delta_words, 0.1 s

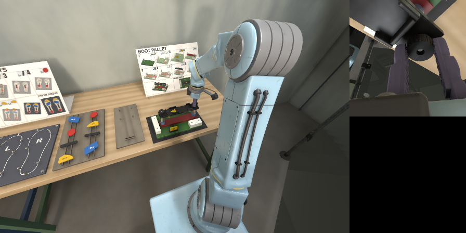R 103 465 530, 0 100 0, 31 0 95, 26. Camera 1447, 0 73 69, 100 0 0

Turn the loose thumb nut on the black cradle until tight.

R left 4 down 1 away 3 cw 26 close 26
